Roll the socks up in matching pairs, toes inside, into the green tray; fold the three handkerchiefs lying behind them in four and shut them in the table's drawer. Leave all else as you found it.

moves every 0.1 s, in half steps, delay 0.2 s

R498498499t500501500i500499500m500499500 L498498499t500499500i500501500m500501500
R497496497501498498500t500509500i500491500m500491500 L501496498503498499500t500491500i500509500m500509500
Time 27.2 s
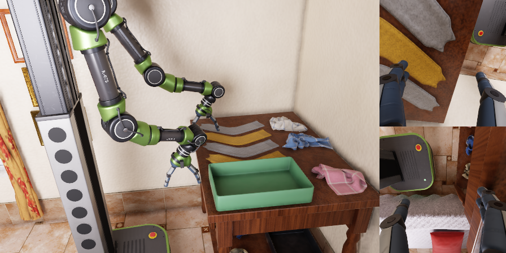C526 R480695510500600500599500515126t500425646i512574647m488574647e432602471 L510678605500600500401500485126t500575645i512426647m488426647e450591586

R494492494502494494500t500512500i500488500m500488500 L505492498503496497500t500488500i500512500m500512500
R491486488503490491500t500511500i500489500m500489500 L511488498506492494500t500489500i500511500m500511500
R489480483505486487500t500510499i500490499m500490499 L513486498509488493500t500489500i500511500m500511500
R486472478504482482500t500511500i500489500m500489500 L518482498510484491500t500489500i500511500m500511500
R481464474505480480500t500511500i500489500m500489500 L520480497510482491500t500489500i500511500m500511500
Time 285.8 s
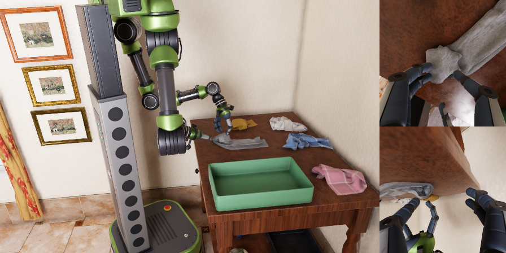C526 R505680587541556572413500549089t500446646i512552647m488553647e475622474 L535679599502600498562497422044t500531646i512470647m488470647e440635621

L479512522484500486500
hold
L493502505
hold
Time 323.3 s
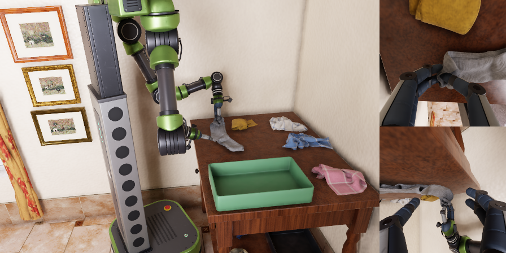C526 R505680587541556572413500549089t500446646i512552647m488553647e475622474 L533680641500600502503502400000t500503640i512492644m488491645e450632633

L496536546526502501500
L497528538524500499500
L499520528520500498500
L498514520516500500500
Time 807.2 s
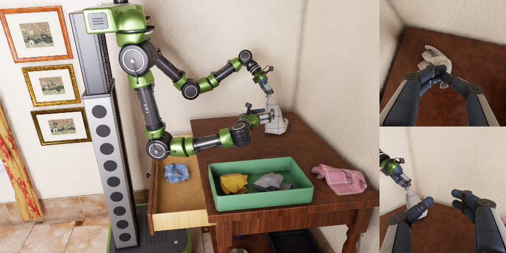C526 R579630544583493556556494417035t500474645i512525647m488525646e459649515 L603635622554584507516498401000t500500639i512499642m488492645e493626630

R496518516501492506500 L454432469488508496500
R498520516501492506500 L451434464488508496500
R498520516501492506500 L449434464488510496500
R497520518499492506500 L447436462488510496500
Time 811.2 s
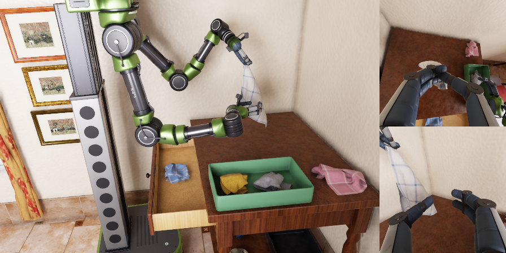C526 R561622549575500566566500425035t500474645i512525647m488525646e446631512 L565588602559579484500480402000t500500639i512499642m488492645e474611626

hold
hold
hold
hold
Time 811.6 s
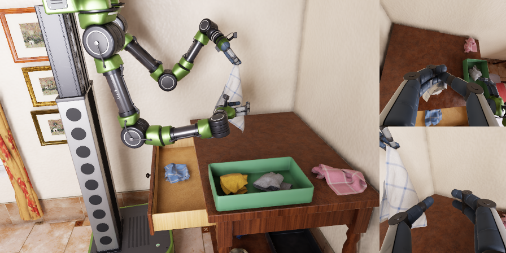C526 R552622548575499566566500425035t500474645i512525647m488525646e438631511 L555587601559579484500480402000t500500639i512499642m488492645e466611625

hold
hold
hold
hold
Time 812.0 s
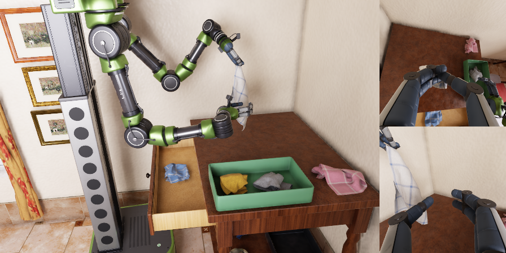C526 R554622548575500566566500425035t500474645i512525647m488525646e438631511 L557588601558579484500480402000t500500639i512499642m488492645e466611625

hold
hold
hold
hold
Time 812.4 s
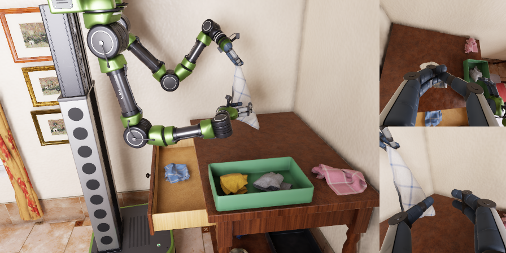C526 R554623548575500566566500425035t500474645i512525647m488525646e438631511 L557588601558580484500480402000t500500639i512499642m488492645e466611625

L496498499
hold
hold
hold
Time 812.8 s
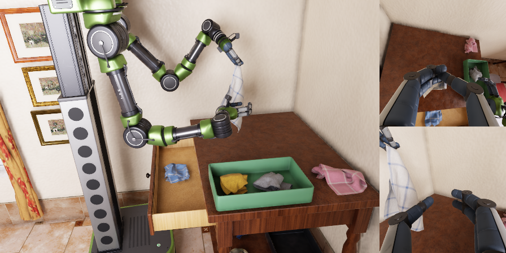C526 R554622548575500566566500425035t500474645i512525647m488525646e438631511 L557588601559579484500480402000t500500639i512499642m488492645e466611625

hold
hold
hold
hold
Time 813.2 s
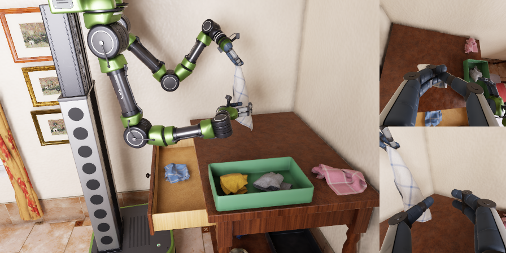C526 R554622548575500566566500425035t500474645i512525647m488525646e438631511 L557588601558580484500480402000t500500639i512499642m488492645e466611625

L498498502
hold
hold
hold
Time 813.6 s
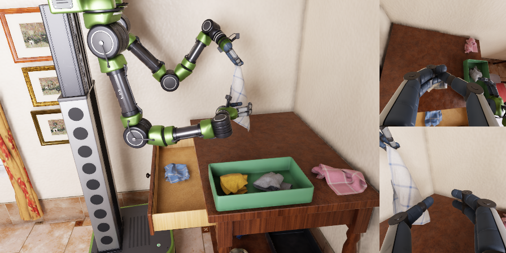C526 R554622548575500566566500425035t500474645i512525647m488525646e438631511 L557588601558580484500480402000t500500639i512499642m488492645e466611625

hold
hold
hold
hold
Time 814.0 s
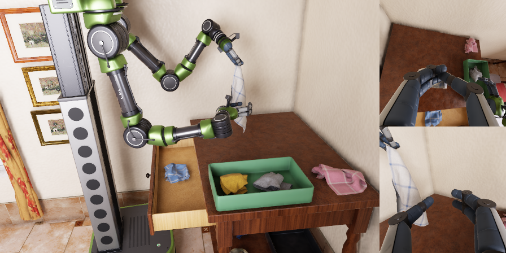C526 R554622548575500566566500425035t500474645i512525647m488525646e438631511 L557588601558580484500480402000t500500639i512499642m488492645e466611625

hold
hold
hold
hold
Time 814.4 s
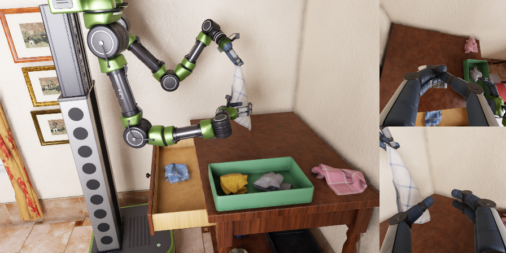C526 R554622548575500566566500425035t500474645i512525647m488525646e438631511 L557588601558580484500480402000t500500639i512499642m488492645e466611625

hold
hold
hold
hold
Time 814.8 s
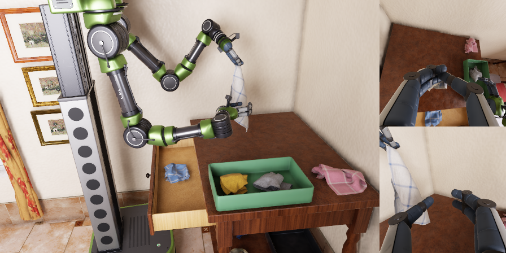C526 R554622548575500566566500425035t500474645i512525647m488525646e438631511 L557588601558580484500480402000t500500639i512499642m488492645e466611625

hold
hold
hold
hold
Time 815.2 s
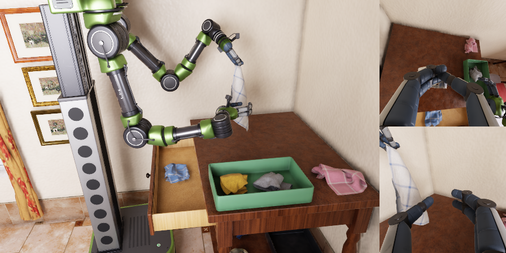C526 R554622548575500566566500425035t500474645i512525647m488525646e438631511 L557588601558580484500480402000t500500639i512499642m488492645e466611625

hold
hold
hold
hold
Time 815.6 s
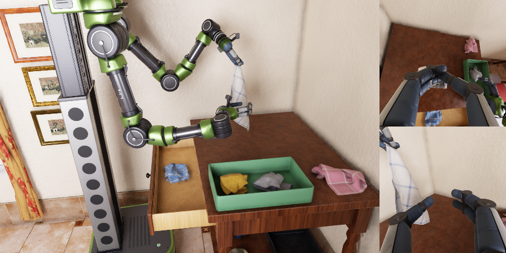C526 R554622548575500566566500425035t500474645i512525647m488525646e438631511 L557588601558580484500480402000t500500639i512499642m488492645e466611625

hold
hold
hold
hold
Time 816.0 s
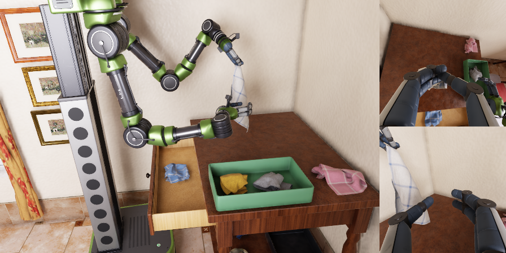C526 R554622548575500566566500425035t500474645i512525647m488525646e438631511 L557588601558580484500480402000t500500639i512499642m488492645e466611625

hold
hold
hold
hold
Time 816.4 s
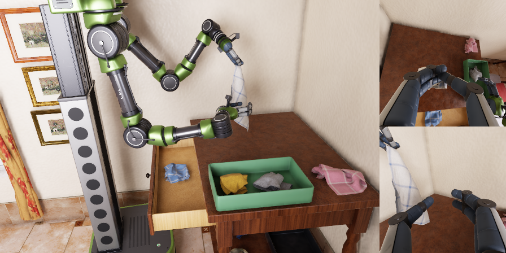C526 R554622548575500566566500425035t500474645i512525647m488525646e438631511 L557588601558580484500480402000t500500639i512499642m488492645e466611625

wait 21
R497498504t500501500i500498500m500499500 L498498500498496500500
R497496506t500503499i500497499m500498499 L498498498496492499500
R495494509t500510497i500492498m500492498 L499498496496488499500
R494492513t500503499i500497499m500498499 L501498494494484497500
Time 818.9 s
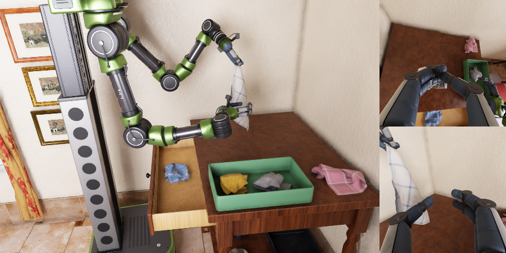C526 R554622548575500566566500425034t500474645i512525647m488525646e438631511 L557588601559579484501480402000t500500639i512499642m488492645e466611625

R493490517t500508498i500493499m500493499 L501496490492480497500
R493488519500498500500t500496502i500503501m500502501 L501496490490476497500
R493486521 L502496488490474497500
R493486521 L504496488488472496500
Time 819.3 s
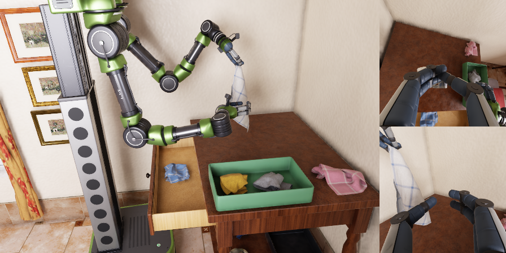C526 R553622550575500566566500425023t500480644i512519645m488521645e438631511 L558588600560579486508477403000t500500639i512499642m488492645e465612624

R493486521m500502501 L504496488488470496500
R493486521 L504496488488470496500
R493488523 L504496488488470496500
R493488523500498500500 L504496488488472496500
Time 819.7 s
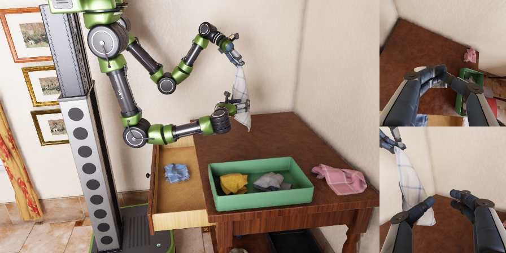C526 R553620553575500566566500425029t500476645i512522646m488522646e437631512 L558588599563577491522471407000t500500639i512499642m488492645e462614621

R495488521 L504496488488470496500
R495486521 L504496488488470496500
R493486523 L504496488488470496500
R493486523 L504496488490472497500
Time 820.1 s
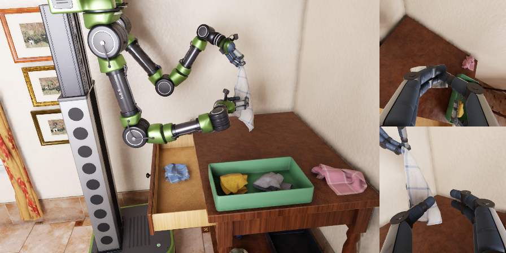C526 R552618556574500567567500426029t500476645i512522646m488523647e437631512 L560587597565576496535465413000t500500639i512499642m488492645e460616619

R493488523 L502494488490472497500
R493486523500498500500 L502494488488472496500
R493486523 L504496488488470498500
R493486521 L504496488488470498500
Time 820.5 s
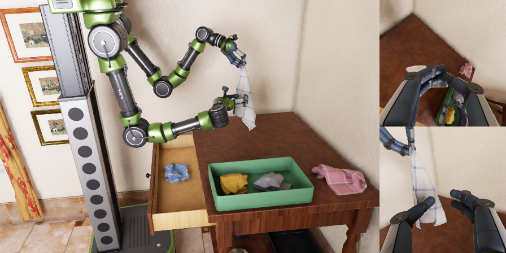C526 R551616560574500567567500426029t500476645i512522646m488523647e436631513 L561587595566575502548460422000t500500639i512499642m488492645e458617615

R493486521 L504496486488470496500
R493488523 L504496488488470496500
R493488523 L504496488490470497500
R493488521500498500500 L504496488490472497500
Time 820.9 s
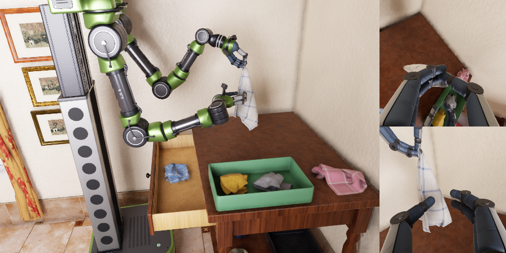C526 R551614563574500568568500426030t500476645i512522646m488523647e436631513 L562586593566574508559455433000t500499639i512499642m488492645e457617612

R493488519 L503496490490474497500
R493490517 L503496490490478497500
R494490515 L501496492492482497500
R494492511 L501496494494486499500
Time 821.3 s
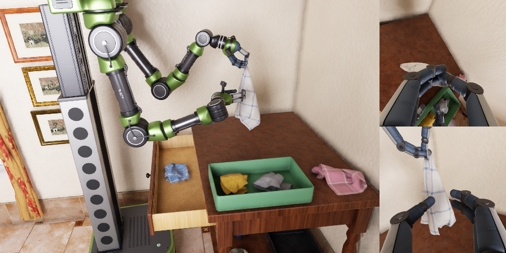C526 R550613567573500568568500427030t500476645i512522646m488523647e436631514 L562586592566574514567450445000t500499639i512499642m488492645e457616609

R497494508 L498496498496490499500
hold
L498498502
hold
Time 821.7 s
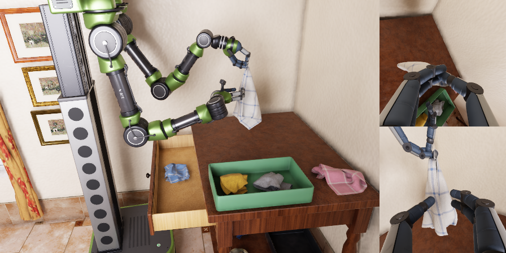C526 R549612568573500568568500427030t500476645i512522646m488523647e436631514 L563586591565574517571448453000t500499639i512499642m488492645e457616607

hold
hold
hold
hold
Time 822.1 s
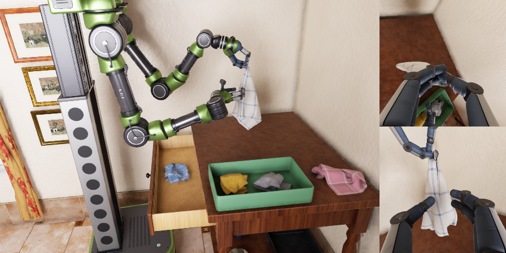C526 R549611569573500568568500427030t500476645i512522646m488523647e436631514 L563586591565574517572448454000t500499639i512499642m488492645e457616607

hold
hold
hold
hold
